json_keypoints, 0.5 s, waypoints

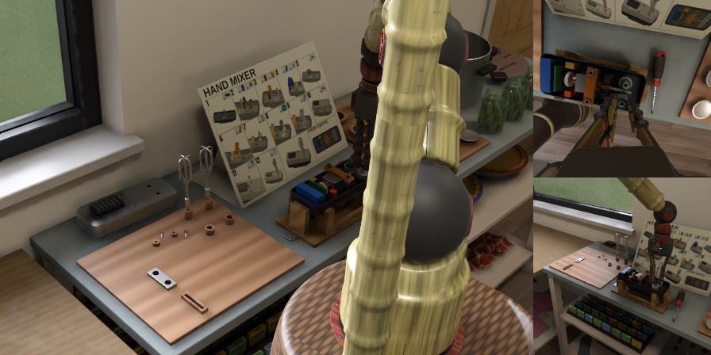R 473 -591 135, 0 0 -100, 18 -98 0, 20. Base. Camera -300 695 1038, 53 -64 -55, -75 -66 5
{"arm": {"points": [472.8, -591.8, 254.6, 469.0, -571.9, 134.7, 476.3, -610.8, 134.6]}, "base": [0.0, 0.0, 0.000]}

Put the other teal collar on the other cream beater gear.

{"arm": {"points": [472.2, -591.0, 241.7, 469.2, -574.8, 121.7, 475.2, -606.7, 121.6]}, "base": [0.1, -0.1, 0.000]}
